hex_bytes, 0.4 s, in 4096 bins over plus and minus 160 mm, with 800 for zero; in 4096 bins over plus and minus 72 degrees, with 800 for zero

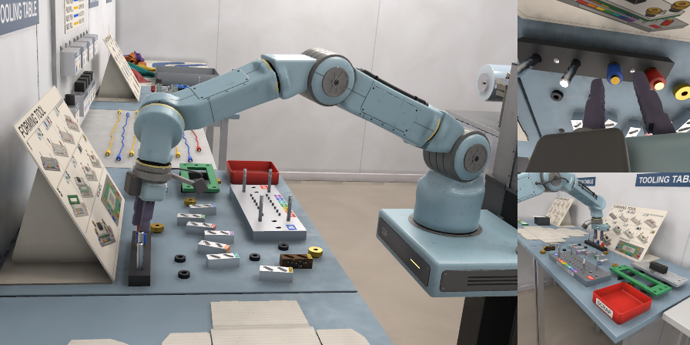R -182 414 1053, -12 99 -7, -48 0 88, 30. Base. Camera 480, 2 27 96, 100 -7 0

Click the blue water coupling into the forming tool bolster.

7DA808901800800800948800800800
